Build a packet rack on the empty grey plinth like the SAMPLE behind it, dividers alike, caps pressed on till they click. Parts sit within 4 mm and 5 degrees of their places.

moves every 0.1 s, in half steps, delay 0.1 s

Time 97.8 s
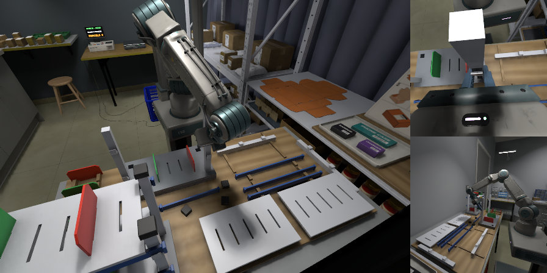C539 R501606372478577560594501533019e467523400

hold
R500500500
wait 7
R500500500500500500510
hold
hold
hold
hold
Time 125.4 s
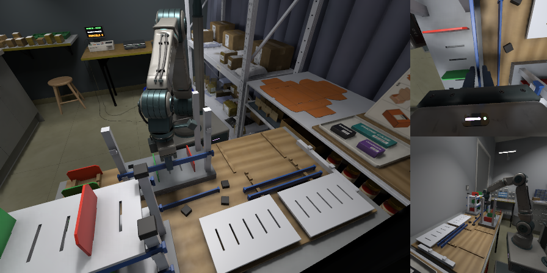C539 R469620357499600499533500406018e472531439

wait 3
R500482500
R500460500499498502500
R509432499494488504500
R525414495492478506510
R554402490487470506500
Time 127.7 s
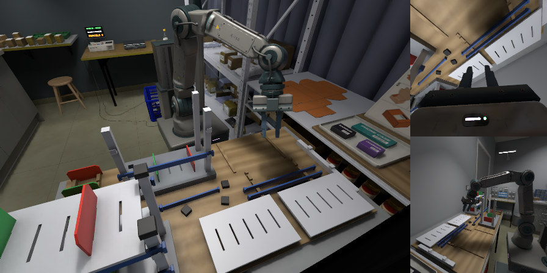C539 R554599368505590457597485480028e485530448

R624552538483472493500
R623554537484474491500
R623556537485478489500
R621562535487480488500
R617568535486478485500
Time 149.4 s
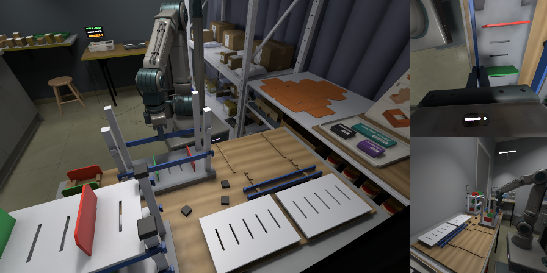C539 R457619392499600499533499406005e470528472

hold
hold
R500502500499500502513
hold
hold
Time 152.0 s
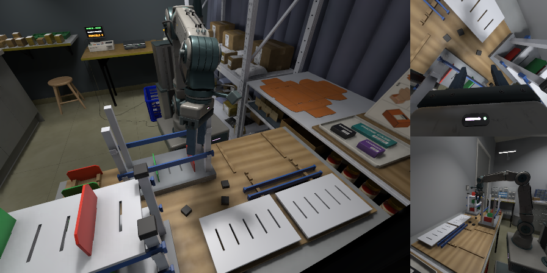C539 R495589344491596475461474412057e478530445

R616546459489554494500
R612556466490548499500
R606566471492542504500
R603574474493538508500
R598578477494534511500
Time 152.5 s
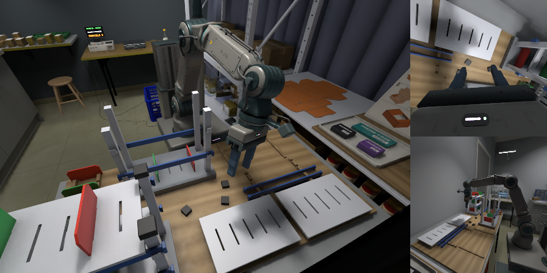C539 R526604333479594474426467441057e496540425

R597580479494532511500
R595584480496530513500
R592586481498528514500
R589582484500526513500
R578572485498524512500
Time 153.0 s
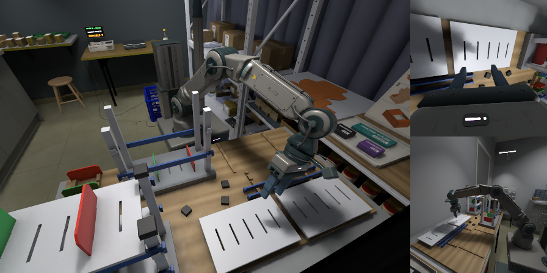C539 R550624329463590479418457462057e520561410

R562558488499520510500
R545544491500514506500
R518526491501508503500
R496512492
hold
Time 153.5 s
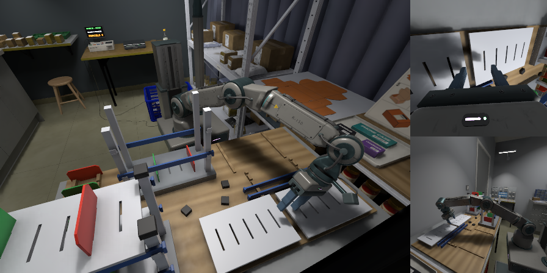C539 R559634326456588484416453471057e530579403

hold
hold
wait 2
R489514496
R479528493499500502500
R471536491
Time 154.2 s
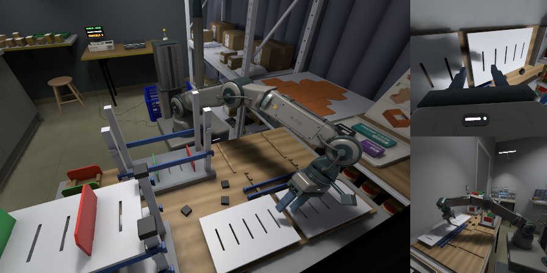C539 R557636326456588484416453471057e529577403

R475534492
R477524493497500501500
R479514493496500505500
R485508495497500510500
R490506497496500511500
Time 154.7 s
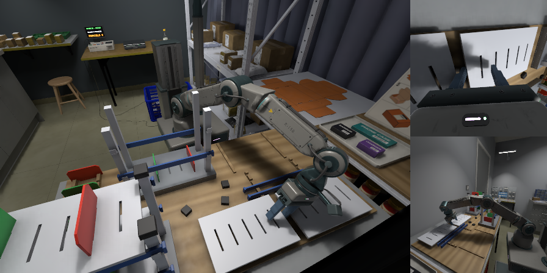C539 R552642324454587483417451472057e528576403

R495504496496500513500
R496498499496500513500
R496498499495500515500
R498496499495500515500
R498496499494500513500
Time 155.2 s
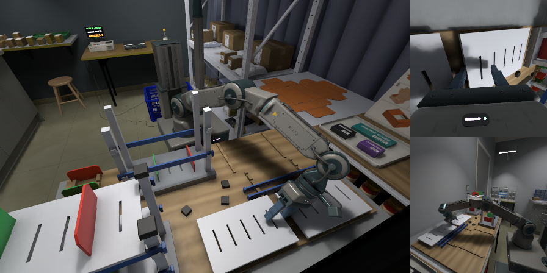C539 R550642323445581480423441474057e531580404

R498496499494500513500
R496496499496500513500
R496496499495500515500
R494496498496500513500
R496496499496500513500
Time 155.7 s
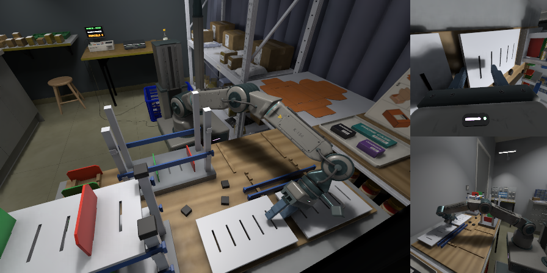C539 R550642323435573477431431477057e535584405

R496496499496500513500
R496496499495500515500
R494496498495500515500
R494498498496500513500
R492496498494500513500
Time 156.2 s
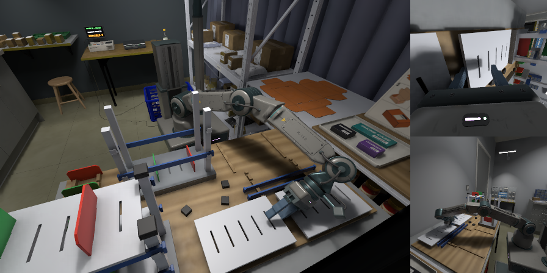C539 R549641322426562474441422480057e538589405

R492496499494500513500
R494498498496500513500
R494498498496500511500
R496498499498500508500
hold
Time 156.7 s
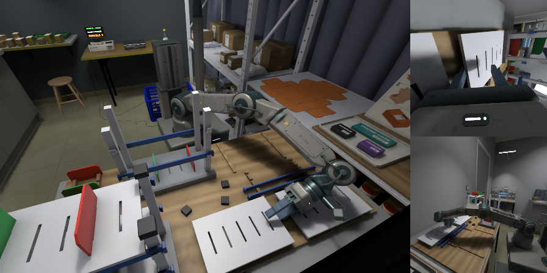C539 R547640322420553471449415484057e540592406

hold
hold
R500500500500500500460
R500500500500500500460
R498500499500500500460
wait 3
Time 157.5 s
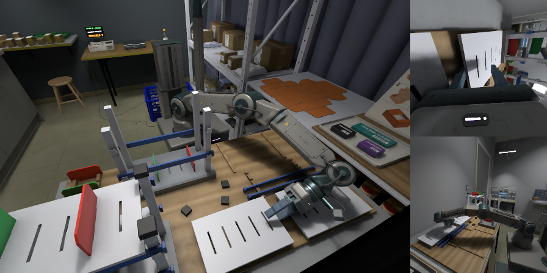C539 R547640322420552471450415484028e540592406

R500500500500500500472
hold
hold
hold
hold
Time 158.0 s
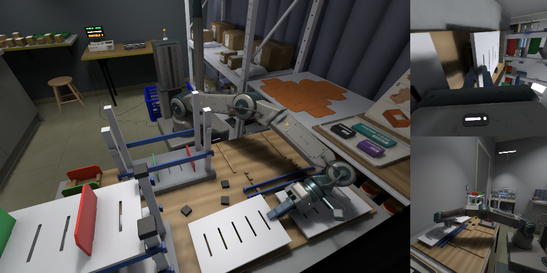C539 R547640322419551471451414484015e541592406

hold
R500488500500500500500
R498474499499500504500
R496464499498500508500
R494460498497500510500
R492460498497500510500
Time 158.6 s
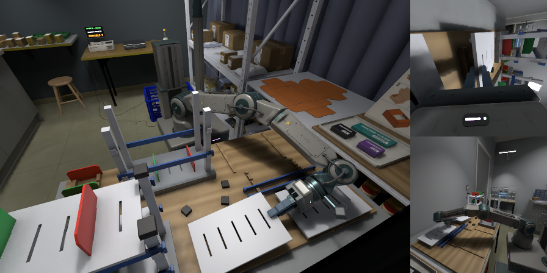C539 R546634322416546470457411486012e541593407

R490458497498500508500
R489458496498500506500
R489460496498500506500
R492458498498500506500
R496456499498500506500
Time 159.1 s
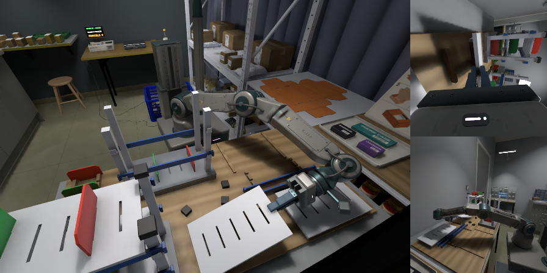C539 R543624321413538469464407489008e541590407

R496454499496500507500
R498462499497500510500
R500476500498500508500
hold
hold
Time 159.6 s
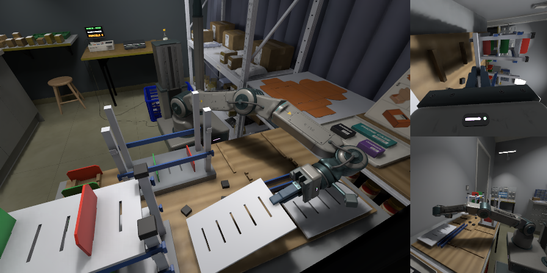C539 R543616321411535469467406490007e541589408

hold
R500498500499500504500
hold
hold
R499496502
R499486502e496486499
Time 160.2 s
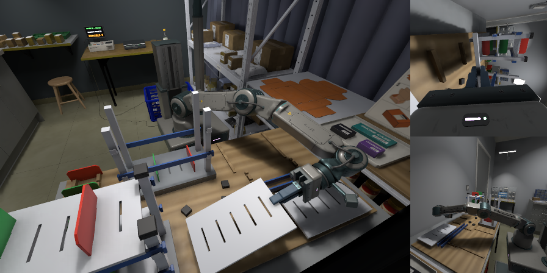C539 R543616321411534469468406490007e541590408

R499474502e497472497
R498460499e499460497
R500450500e502454501
R500440500e501450503
R499438502499500504500e501450503
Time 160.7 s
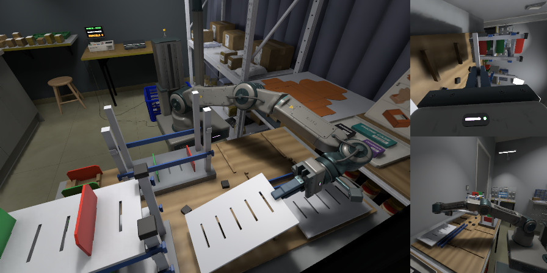C539 R543607321411534469468406490007e540579407

R500442500e499452502
R500448500e500452500
R500448500e500452500
R500450500e501452503
R500450500e501452503
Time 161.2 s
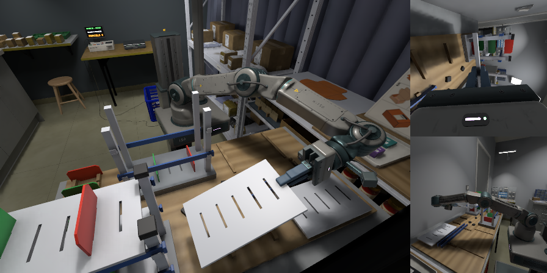C539 R543595321411533469468406490007e540569407

R500450500e501452503
R499448502e501452503
R499450502e501452503
R500450500e501452503
R500452500e502454501
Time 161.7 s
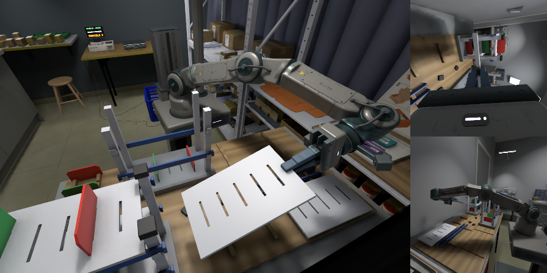C539 R543582321411533469468406490007e540557407

R498462499e502456501
R498476499e501472503
hold
hold
hold
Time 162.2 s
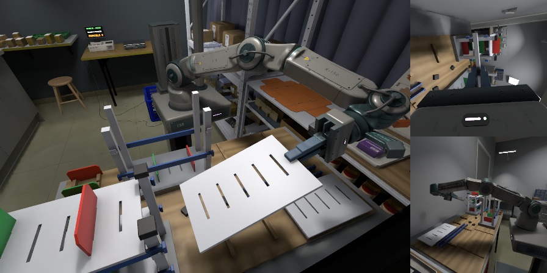C539 R543575321411533469468406490007e540548407

R499494502
hold
hold
R497488501
R496472505
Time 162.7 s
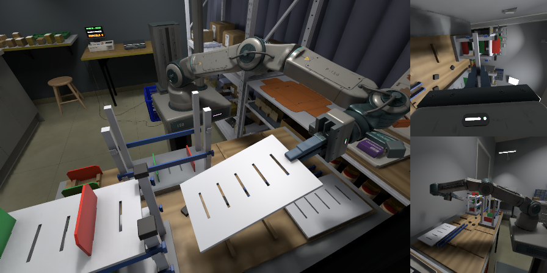C539 R543575321411533469468406490007e540548407

R488454517
R479440533499500504500
R467434550
R458434564499498504500
R450440572498498506500
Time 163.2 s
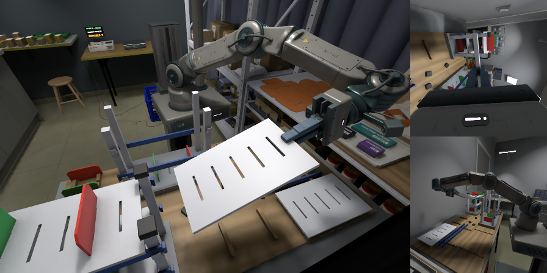C539 R539564327411532469469405490007e538535414

R446446577
R441454578496502505500
R440462577
R435468580498500506500
R433474579498500506500
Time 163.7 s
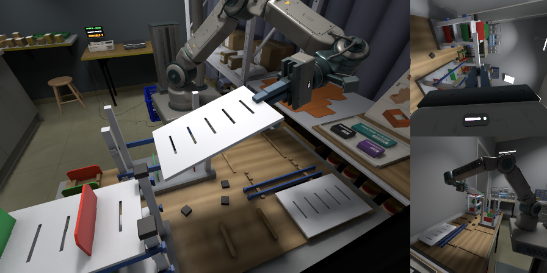C539 R524552347410530467471405491007e525508436

R431480579498502506500
R429484578498502506500
R427488577498502506500
R425492577
R426500575499502504500
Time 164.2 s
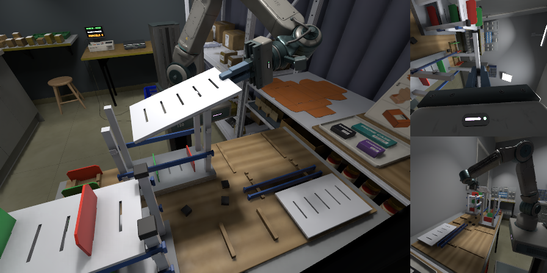C539 R506548367410527467474404492007e507495449

R424506572
R433514565499502504500
R444524551
R464538533499502504500
R484552516
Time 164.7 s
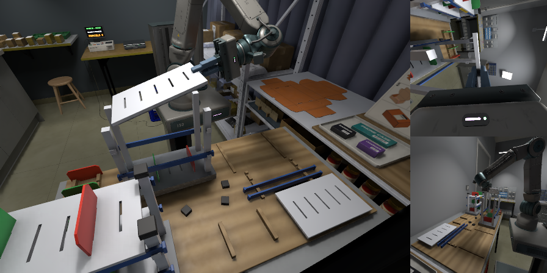C539 R490552381409526467475403493007e494489455

R498562506501502504500
R502570501
R500572500499500504500
R500572500
R500570500499500504500
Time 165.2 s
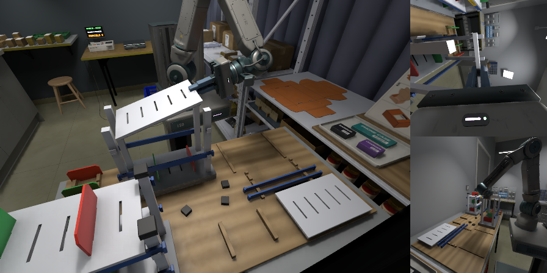C539 R488570383409525468476403493007e505494450

R500572500
R500572500499500504500
R500572500
R500566500499500504500
R500556500498500506500
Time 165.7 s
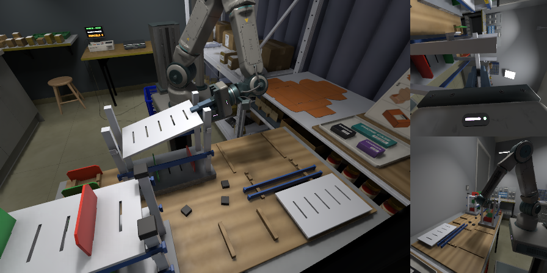C539 R488588383409524468477403493007e520502443

R500546500498500508500
R502538501497500510500
R502532501497500510500
R501524503497500510500
R499516502498500508500
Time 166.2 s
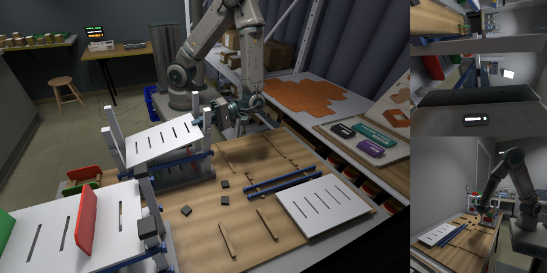C539 R489599383408519467482402495007e529509440

hold
hold
hold
hold
R500498500497500503500
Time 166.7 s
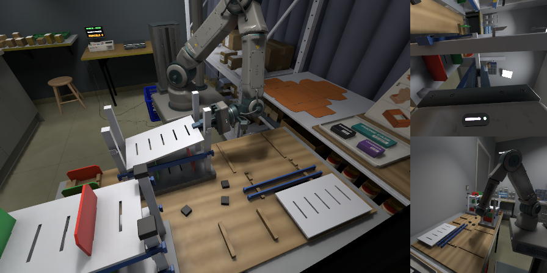C539 R489601383407517467484401495007e532512439

R500502500494500504500
R500506500492502504500
R503508499492502504500
R503508499492502504500
R500508500494500504500
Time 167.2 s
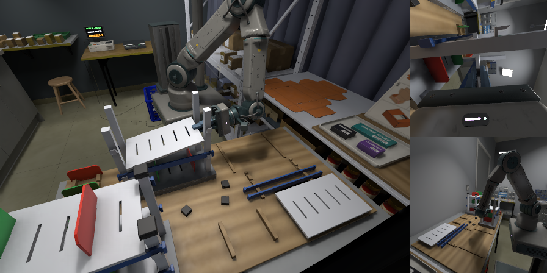C539 R489602383407515467485401500007e534514438

R500508500496500505500
R500508500498500506500
R500508500498500506500
R499506502
R499506502498500506500
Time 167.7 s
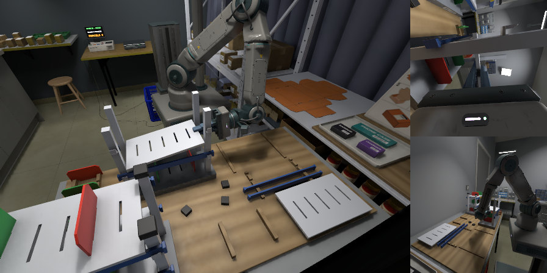C539 R489605383406512467487401502007e538518437

R499504502
R499504502
R499504502501500504500
R499506502502498507500
R500506500502498507500
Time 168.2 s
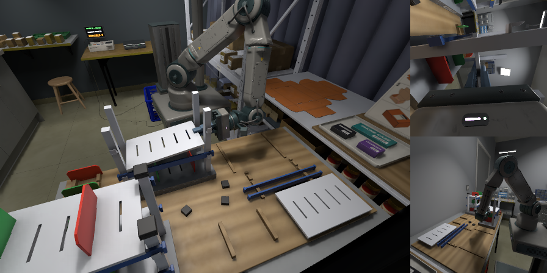C539 R489606383406510467489401502007e539520437

R500506500502500507500
R500506500
R501508498502500507500
R500508500
R500506500498500506500
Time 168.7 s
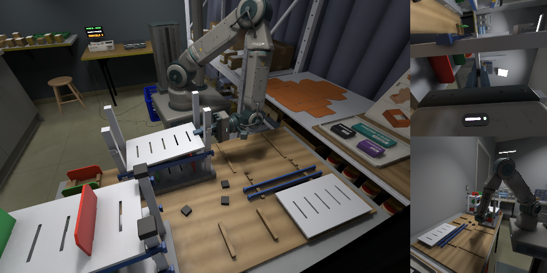C539 R489609383406507467493400499007e542524435

R500506500498500506500
R500508500498500508500
R500508500498500508500
R500508500
R500508500498500506500
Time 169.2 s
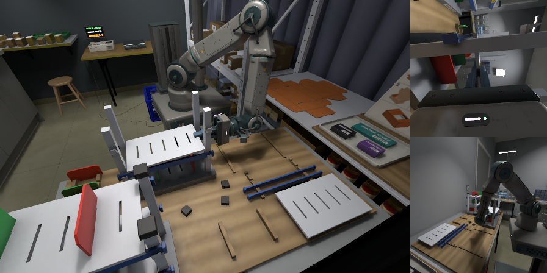C539 R490611383406504467496400500007e544527434

R500508500498500508500
R500508500
R498508499498500506500
R498508499498500506500
R500506500498500506500
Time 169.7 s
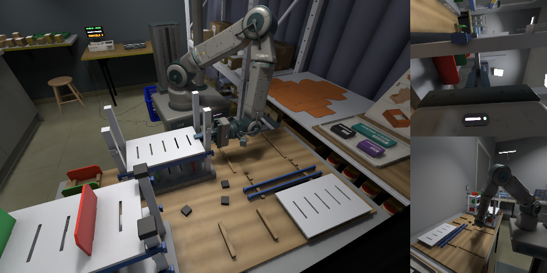C539 R489613383406500467499400501007e547531433

hold
R499500502
hold
hold
R500500500497500501514
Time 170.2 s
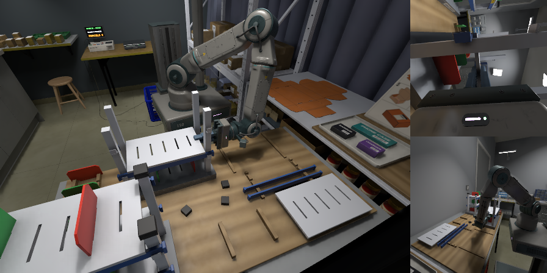C539 R489614383406499467501400501007e548533433

R500500500498500499500
hold
hold
hold
hold
R517500505
